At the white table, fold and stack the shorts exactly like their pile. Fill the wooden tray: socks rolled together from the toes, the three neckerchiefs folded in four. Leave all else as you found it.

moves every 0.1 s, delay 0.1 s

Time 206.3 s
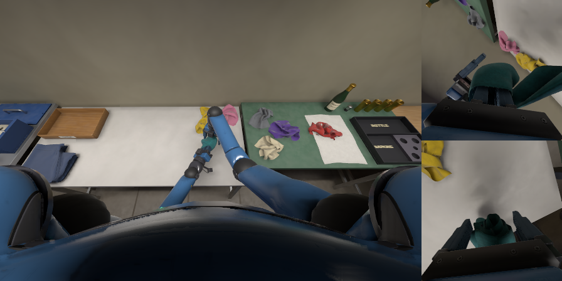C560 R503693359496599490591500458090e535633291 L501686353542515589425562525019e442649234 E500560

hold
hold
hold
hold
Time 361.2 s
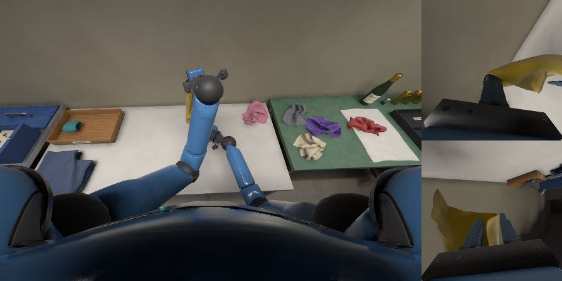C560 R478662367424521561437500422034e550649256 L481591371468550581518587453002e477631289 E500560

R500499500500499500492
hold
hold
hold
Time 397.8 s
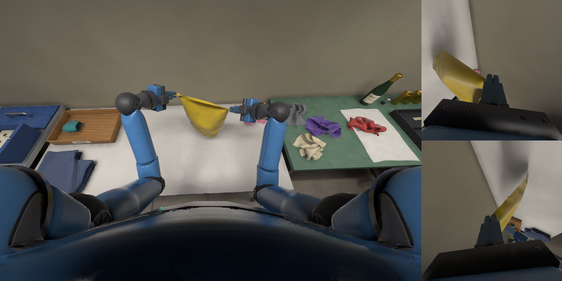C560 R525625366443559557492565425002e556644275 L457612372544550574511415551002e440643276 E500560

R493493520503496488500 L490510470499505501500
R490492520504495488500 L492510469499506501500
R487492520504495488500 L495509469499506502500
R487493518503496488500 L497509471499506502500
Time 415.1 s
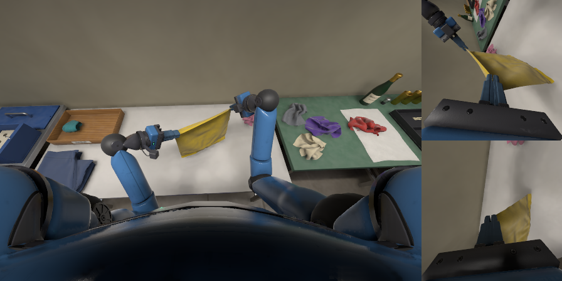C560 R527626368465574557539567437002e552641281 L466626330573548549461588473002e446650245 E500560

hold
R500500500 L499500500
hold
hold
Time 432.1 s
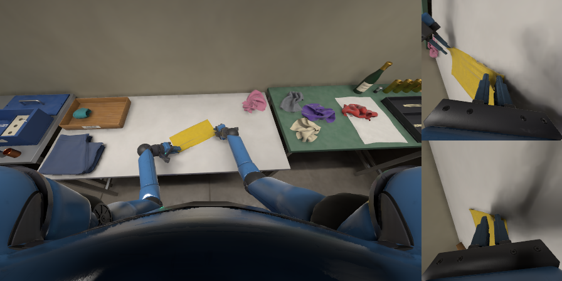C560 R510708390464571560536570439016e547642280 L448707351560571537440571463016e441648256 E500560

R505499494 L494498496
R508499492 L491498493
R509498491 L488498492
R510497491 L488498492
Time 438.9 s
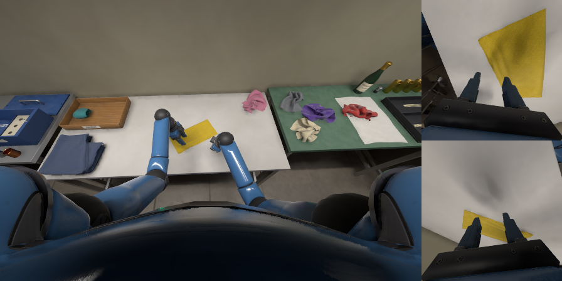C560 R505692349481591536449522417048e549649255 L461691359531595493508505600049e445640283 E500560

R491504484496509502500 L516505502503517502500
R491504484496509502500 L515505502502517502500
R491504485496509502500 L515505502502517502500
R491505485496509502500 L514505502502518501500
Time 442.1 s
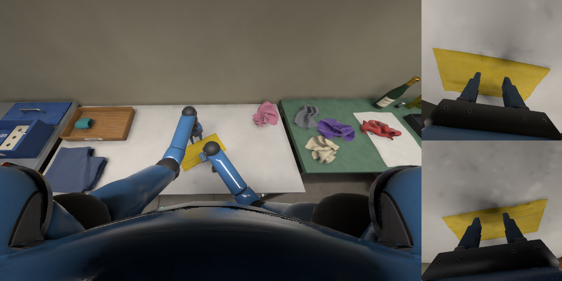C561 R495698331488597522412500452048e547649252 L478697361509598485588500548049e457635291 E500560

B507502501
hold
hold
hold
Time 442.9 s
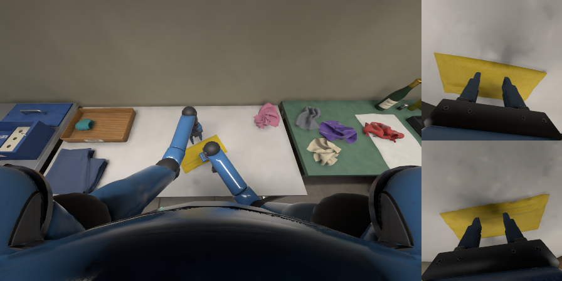C560 R494698331488597523412500452048e547649253 L478698361509598485588500548049e457635292 E500560

R499510501500501500500 L501510499500501500500
R498514501 L501513499
R498516502 L501516500500501500500
R498516503500501500500 L501517500
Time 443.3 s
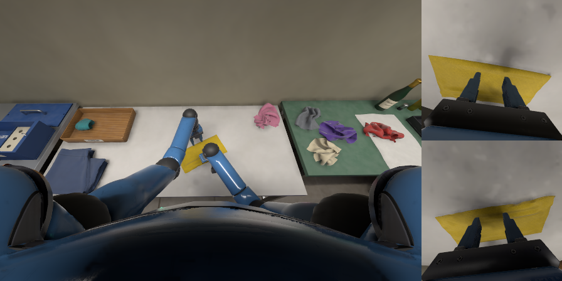C560 R494704332488597523412500453048e547649254 L478704361508598484588500547049e457634293 E500560

R498514502 L501515500
R499512501 L500512500500501500500
R500509500 L500508499
R500507500 L500506499
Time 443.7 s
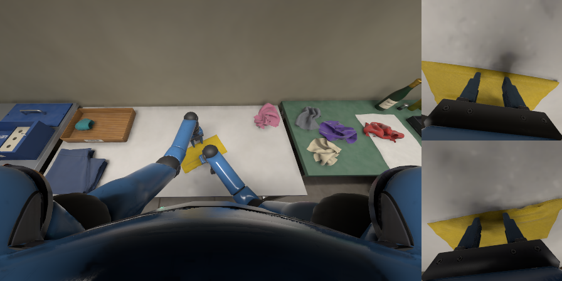C560 R493709333488597523412500453048e546648254 L478709361508598484589500546049e457633294 E500560

R500505500 L500506500
R500504500 L500505500
R500504499 L500503500
L500502500
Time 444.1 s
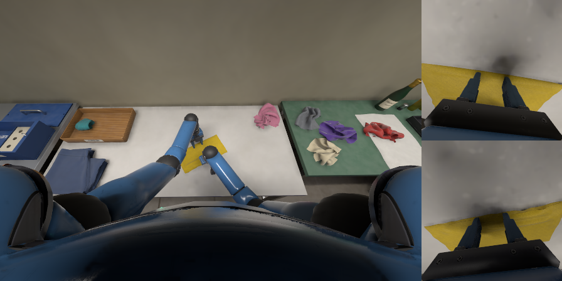C560 R493711333488597523412500453048e546648254 L478711361508598484589500546049e458633295 E500560

R500502499
hold
hold
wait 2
R500502500500500500495 L500500500500500500495
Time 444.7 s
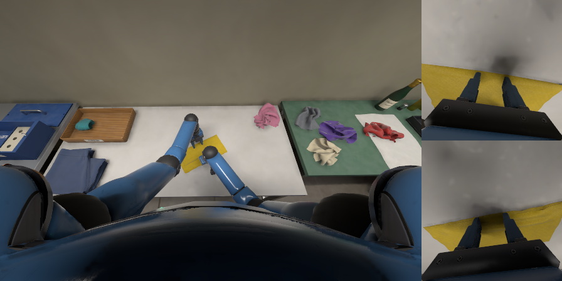C560 R493711333488597523412500453048e546648255 L478711361508598484589500546049e457633295 E500560

hold
hold
hold
R501502500500500500495 L500500500500500500495
hold
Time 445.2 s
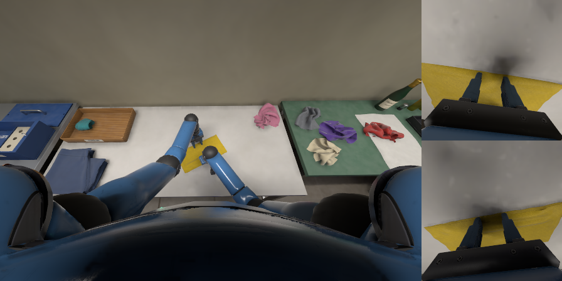C560 R493711333488597523412500453039e546648255 L478711361508598484589500546039e457633295 E500560

hold
hold
R500502499500500500494 L500500501500500500494
hold
L500500500
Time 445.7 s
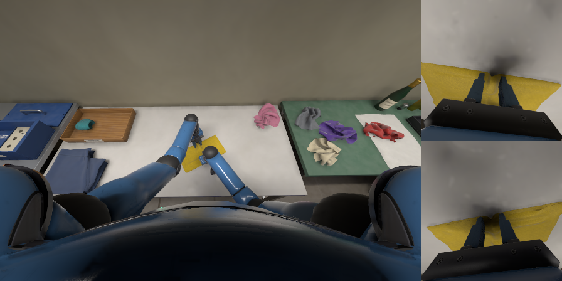C560 R493711333488597523412500453033e546648255 L478711361508598484589500546033e457633295 E500560

hold
hold
R501502500500500500494 L500500500500500500495
hold
hold
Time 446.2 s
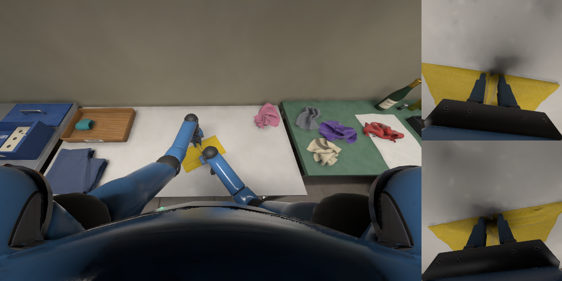C560 R493711333488596523412500453027e546649254 L478711361508598485589500546028e458633295 E500560

hold
R500502499499500500495 L500500500500500500494
hold
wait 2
R501502500500500500494 L500500500500500500494
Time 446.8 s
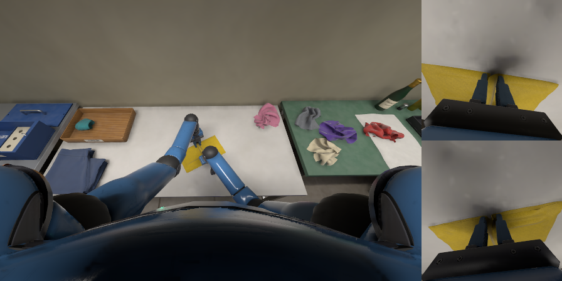C560 R493711333488597523412500453022e546648255 L478711361508598485589500546022e457633295 E500560

hold
hold
R500502499
R500502499500500500494 L500500501500500500495
hold
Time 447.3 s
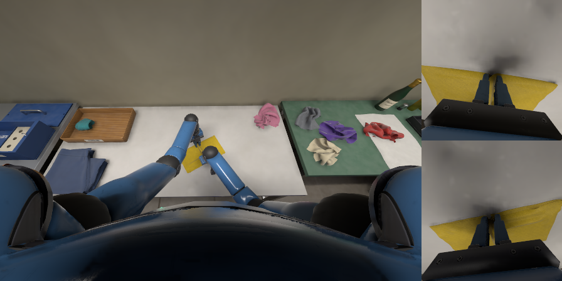C560 R493711333488597523412500453011e546649254 L478711361508598485589500546011e458633295 E500560

hold
R501502500500500500497 L500500500500500500496
hold
hold
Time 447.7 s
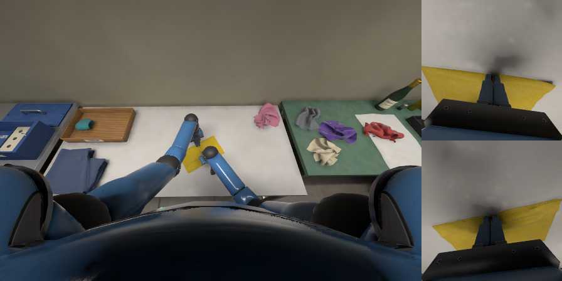C560 R493711333487596524412500453006e546649254 L478711361508598485589500546005e458633295 E500560

R500502499
L500500500500500500495
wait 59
L500501500
hold
hold
R501499499 L500498500
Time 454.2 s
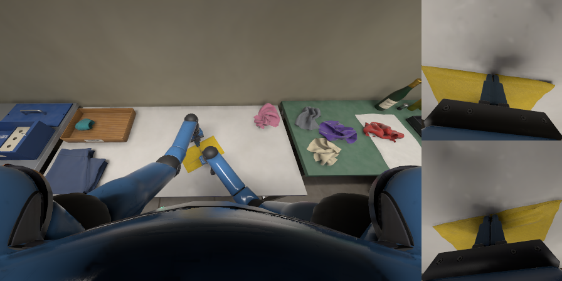C560 R493711333488596524412500453006e546649254 L478712361508598485589500546002e457633295 E500560

R501496499 L500495500
R500491500499500500495 L500491501
R499486501 L500487500
R500483500 L500484499
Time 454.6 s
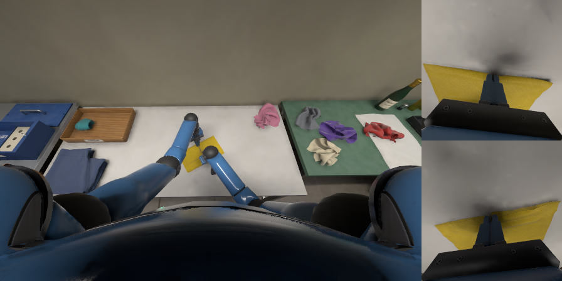C560 R493709333488597523412500453005e546649254 L478709361508598485589500546002e457634293 E500560

R500482500 L500482499
R500482500 L500481500
R500482500501500499500 L500482501
R500483500502498498500 L500483500501497498500
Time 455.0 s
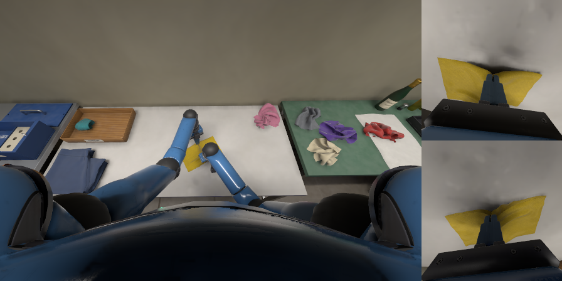C560 R493702333488597523412500453002e546649254 L478702361508598485589500546002e457634292 E500560

R501483500502495497500 L499482500502494497500
R501482501503493496500 L498482499503494496500
R502481502503493495500 L498481499503494496500
R502480502503494495500 L497481498503493496500
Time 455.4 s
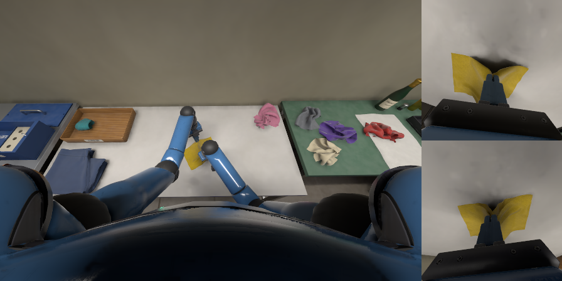C560 R494693333491596526416506447002e546648255 L478693361514598489585494553002e455637288 E500560

R503480503503494496500 L497480499503493495500
R504480503503493496500 L497480499503494495500
R504479504503493496500 L497480499503494496500
R504479504504494496500 L497480499503493496500
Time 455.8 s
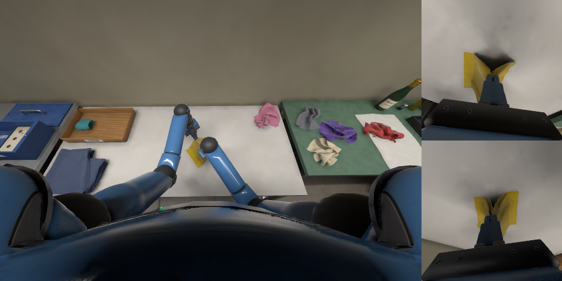C560 R495684334494595529422514439002e545648256 L477684361521598496578485561002e452639284 E500560

R504480505504494496500 L496480499503493496500
R503481505503494495500 L496481498503494496500
R503482505503494495500 L497482498503494496500
R503484505503493496500 L497484499503494496500
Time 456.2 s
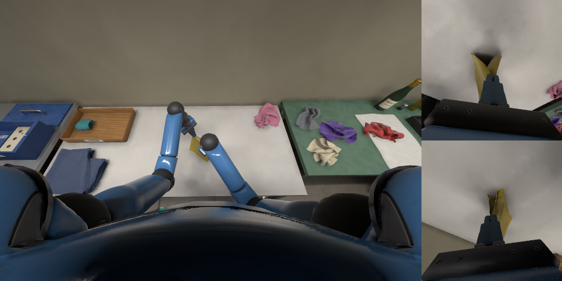C560 R497675337497594534429522433002e543648257 L475676360527596503571478567002e451641281 E500560

R503484505503493496500 L497485499503493496500
R503485506504492496500 L497485499504492496500
R503486507505491497500 L497486500504492497500
R503486508505491498500 L497486501504491498500
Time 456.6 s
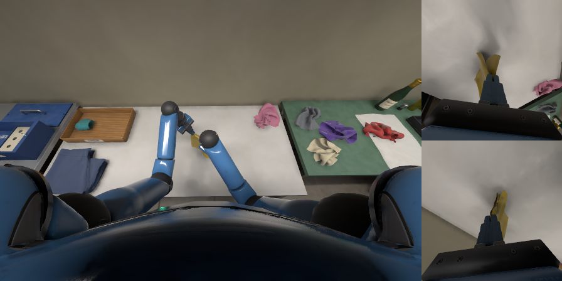C560 R498669339498592539439530426002e543648258 L474669360532594512561470573002e449643278 E500560

R504486510505491498500 L497486501505490498500
R504486512505491498500 L497486501505491498500
R503486512505491498500 L497486501505491498500
R503486513505491498500 L496486502505491498500
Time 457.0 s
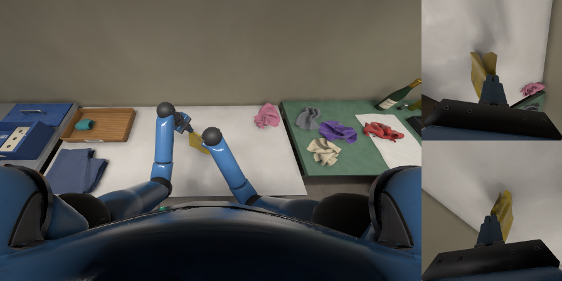C560 R500663344495589545451537421002e543647260 L472663360532592523550463579002e449644275 E500560

R503486514505491498500 L497487502505491498500
R503487515505491498500 L498487502504491498500
R503488515505491498500 L498488501504490498500
R502488514505491498500 L498489502505490498500
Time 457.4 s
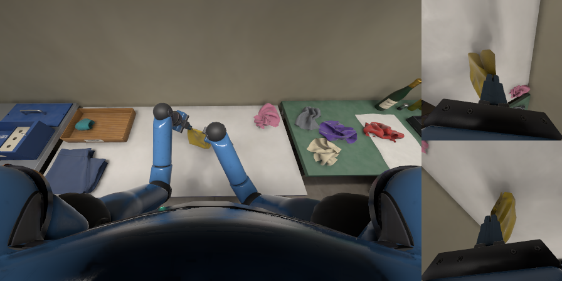C560 R501657350491586550463544418002e543647262 L471657361531589534537456582002e448645272 E500560

R502489513505491498500 L498490502505491498500
R502490513505491498500 L499490501505491498500
R501492512505490498500 L499491501505491498500
R501493510505491498500 L499493501505491498500
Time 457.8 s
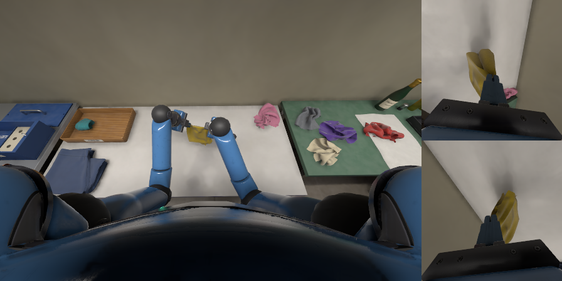C560 R502652356486582555476551417002e543646265 L470652362528585544524449583002e449646268 E500560

R501494507505491498500 L500495501505491498500
R500495505505491498500 L500496501505491498500
R500497503504491498500 L500497500505491498500
R500499501503495499500
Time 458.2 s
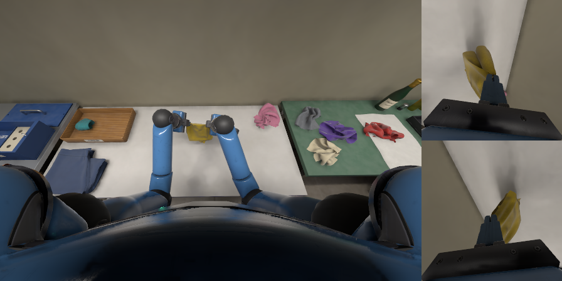C560 R502650359481579558490557419002e544646264 L470650362524581554511443581002e449647263 E500560

L500500500501498499500
R500500500
hold
hold
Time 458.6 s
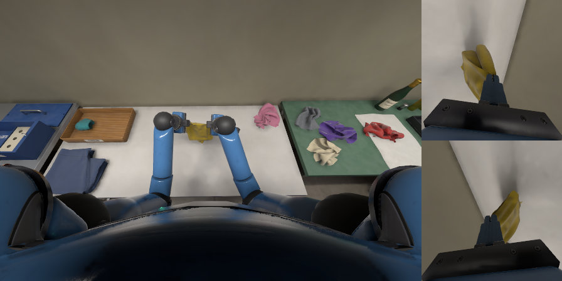C560 R502650359479578559492559420002e544647264 L470650362523579556507441580002e449647263 E500560

hold
R500500500500499500500
hold
hold
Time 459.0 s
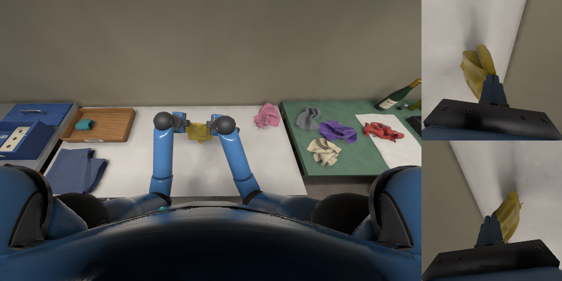C560 R502650359479578559493559419002e544646264 L470650362523579556507441580002e449647263 E500560

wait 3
L500499500500500500510
L500499500500500500508
hold
hold
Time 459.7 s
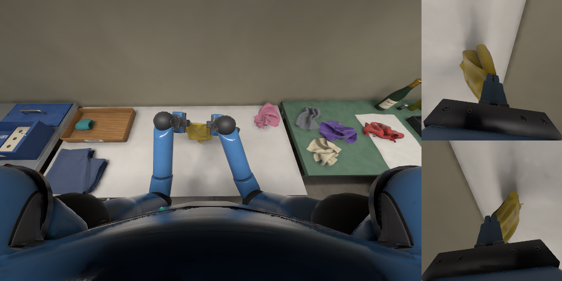C560 R502650359479578559493559419002e544646264 L470650362523580556507441580002e449647263 E500560

hold
hold
L500500499500500500510
L499499499
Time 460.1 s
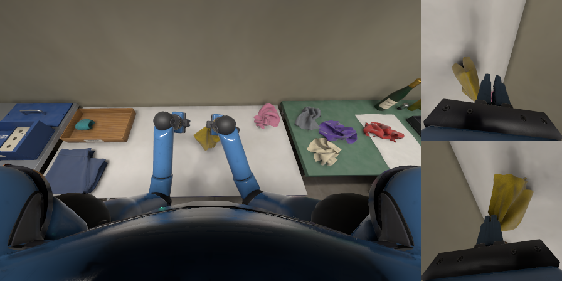C560 R502650359479578559493559419002e544646264 L470650362523580556507441580010e449647263 E500560

R499499500 L499499500500500500520
L499499500
R499499500499501500500 L498499500500500500522
R499497502498505505500 L496497499
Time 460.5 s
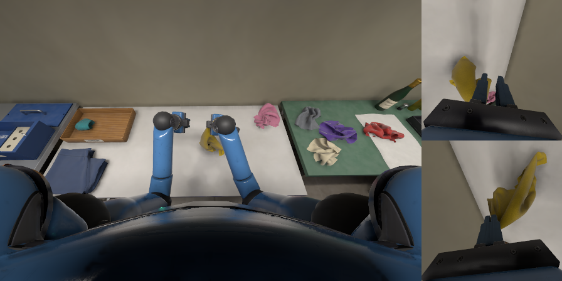C560 R502650359479578559492559419002e544646265 L469650362523580556507441580035e449647263 E500560

R498493504497510510500 L494496498500500500506
R497491505496512512500 L491495497
R497491505495512513500 L488494496500500500506
R497492504495512513500 L485493495
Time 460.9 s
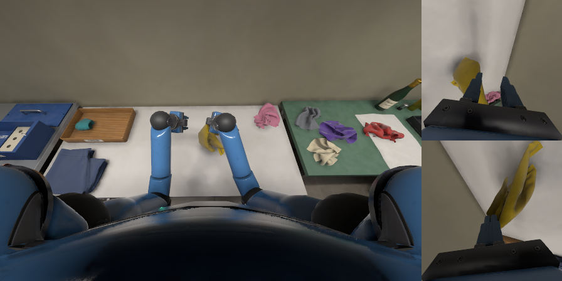C560 R500647361476578558472552419002e543645268 L466648361523579556507441580048e448647263 E500560

R497491504495512512500 L484493494500500500506
R497491504495512512500 L485493493
R498491504495512513500 L488493494500500500506
R499491505495512512500 L491495495
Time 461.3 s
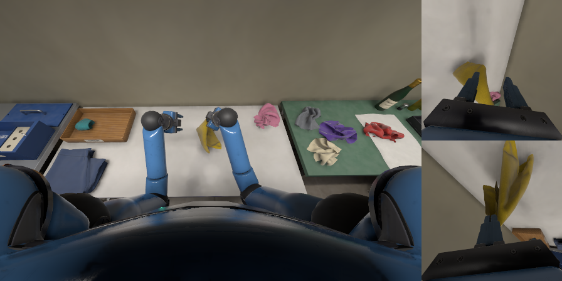C560 R499644363472578557452540422002e542645270 L460645359523579556507441580054e447648262 E500560

R498491505495512512500 L494497496
R498491504495511512500 L497499496499499497500
R498490504494511512500 L499500497498498494500
R499490504494512512500 L500500497498498493500
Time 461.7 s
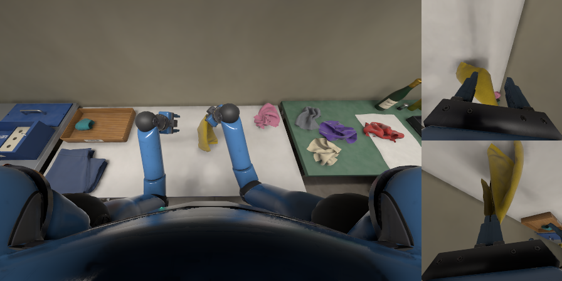C560 R498640365468576556431521431002e542643274 L457644357525579556504441581060e446648262 E500560

R499491503494512512500 L500501497499498492503
R499491503494511512500 L500502497499498492500
R499490504494511512500 L501502497498498492504
R499490504494511511500 L501502497498498492500
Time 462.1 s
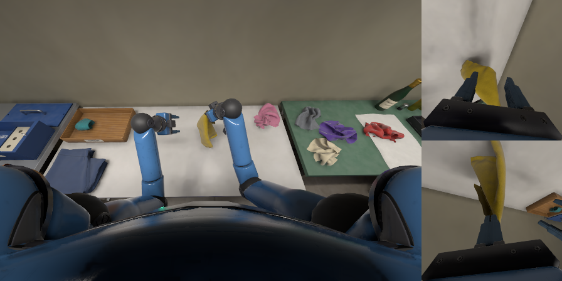C560 R498636367464575555417501444002e541642277 L457645356532577555495443582064e445648260 E500560

R499490503494511511500 L501502497499498492500
R499490503494511512500 L501502497499498492500
R499489503493510512500 L501502497499498493500
R499489503493510511500 L501503497499498493500
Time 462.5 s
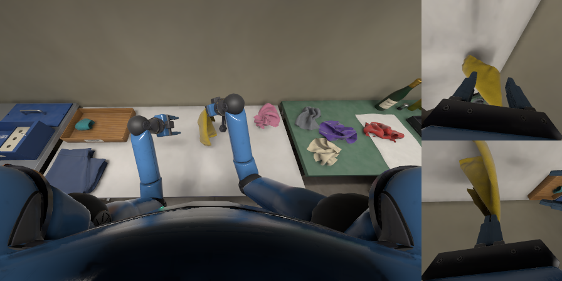C560 R498631368460574554411481459002e541640281 L458646355540574554486446583064e444648258 E500560

R500490503493511511500 L502504497499498492503
R500490503493511511500 L502504498498497492500
R500490503493510511500 L501503498498497492504
R499489503493510511500 L501504497499498492500
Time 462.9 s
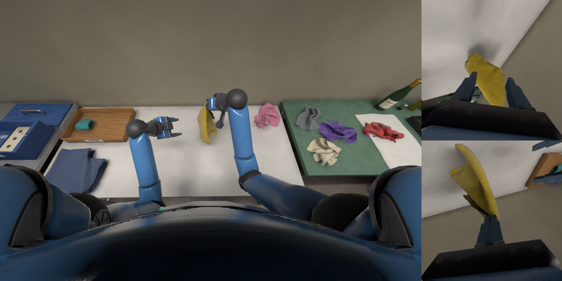C560 R497627370456572553410462477002e541639284 L459647354546570554476451584064e444649255 E500560

R500489503493510511500 L502504497499498492505
R500489502493510511500 L502504497499498493500
R500489502492510511500 L501504498499498493500
R500489503492510511500 L501504498498498492500
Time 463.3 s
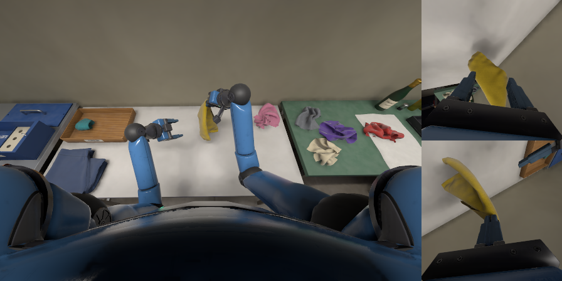C560 R497622371452571552416446496002e541637287 L459649352552565555468455584069e445649252 E500560

R501489503492510510500 L502504498498498492500
R501489502492510510500 L502504498499498492500
R501489502492510510500 L502504498499498492503
R501489502492510510500 L501504497499498492500
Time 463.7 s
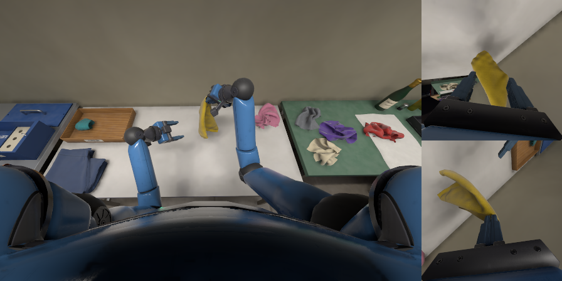C560 R497618372449569551426434516002e542635290 L460651352558560555460462583069e445649249 E500560

R501489501492509510500 L501504497499498493504
R501489501492509510500 L502504498499498493500
R501489502492509510500 L502504498498498492500
R501489502491509510500 L501504498498497492500
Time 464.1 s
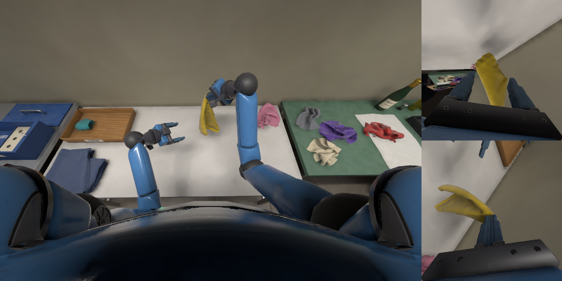C560 R498613373446568550440427534002e542633293 L461653351563554556454468583073e446650246 E500560

R501489501491509510500 L501504499499497492500
R501488501492509510500 L502504499499498492500
R502488501491509510500 L501503498499498492503
R502489501491509510500 L501503498499498493500
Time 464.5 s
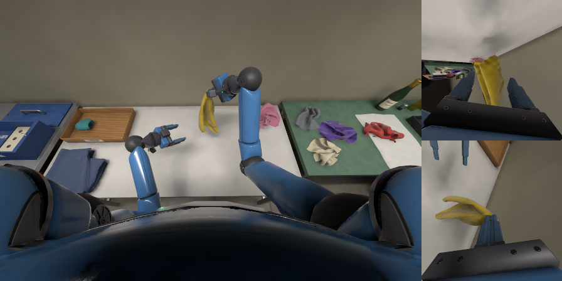C560 R498608374443566549458425551002e543631297 L461655350567547557447476582073e446650244 E500560

R502489501491509509500 L501503499499498493504
R502489500491509509500 L501503499498498492500
R502489500491509509500 L501502499498498492505
R502488500491508509500 L501502499499498492500
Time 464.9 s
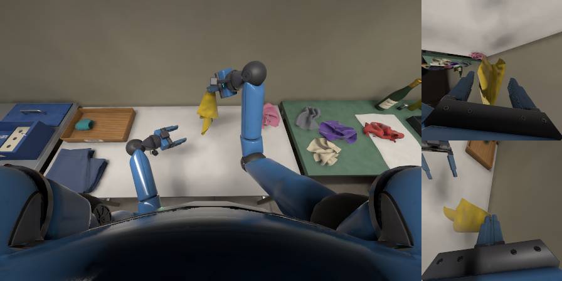C560 R499603374440564548476429566002e544629299 L462656350571540558442485580078e447650242 E500560

R502488500491508509500 L501502499499498492500
R502489500490508509500 L501502499499498492500
R503489500490509509500 L500501499499498493500
R503489500491508509500 L500500499498498493503
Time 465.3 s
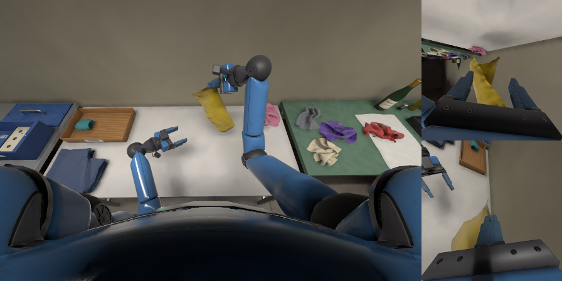C560 R500598374437563546495437578002e545627302 L462657349573533560439493579078e448650240 E500560

R502490500491507508500 L500500500498498493500
R501494500494505505500 L500500500499498495500
L500500500500499498500
hold
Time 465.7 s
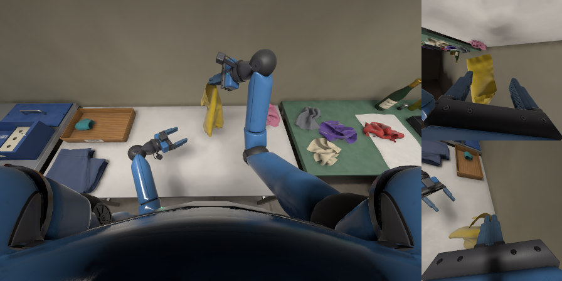C560 R501595374436561546508446584002e545625304 L462657349574528561436500577081e448649239 E500560

hold
hold
hold
hold
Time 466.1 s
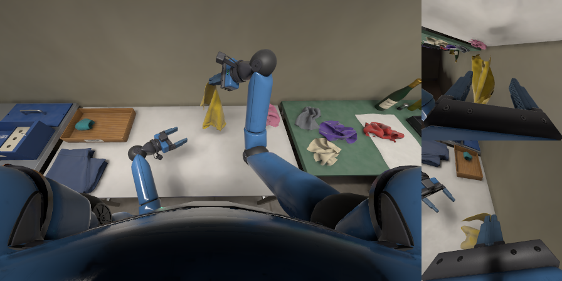C560 R501595374436561546508446584002e545625304 L462657349574528561436500577081e448649239 E500560

hold
hold
hold
hold
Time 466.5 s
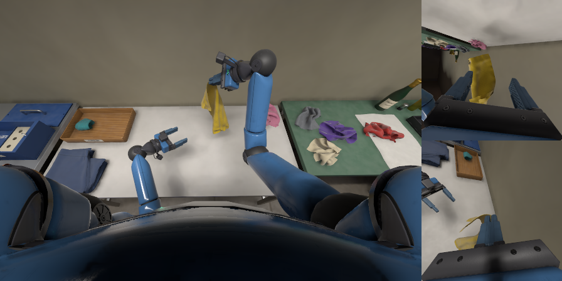C560 R501595374436561546508446584002e545625304 L462657349574528561436500577081e448649239 E500560

hold
hold
hold
hold
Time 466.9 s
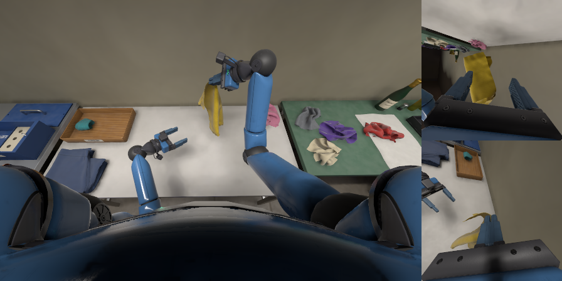C560 R501595374436561546508446584002e545625304 L462657349574528561436500577081e448649239 E500560

hold
hold
hold
hold
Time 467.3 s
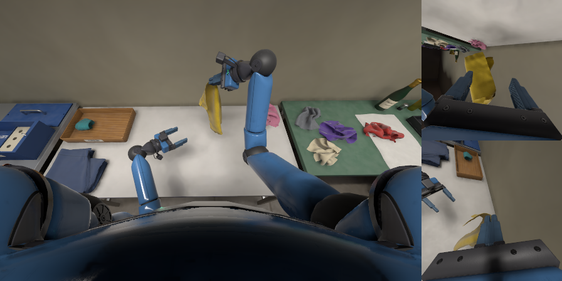C560 R501595374436561546508446584002e545625304 L462657349574528561436500577081e448649239 E500560

hold
hold
hold
hold
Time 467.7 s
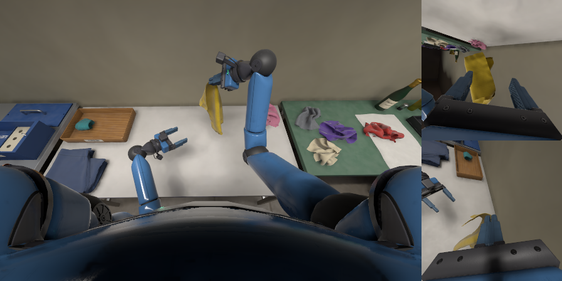C560 R501595374436561546508446584002e545625304 L462657349574528561436500577081e448649239 E500560

hold
hold
hold
hold
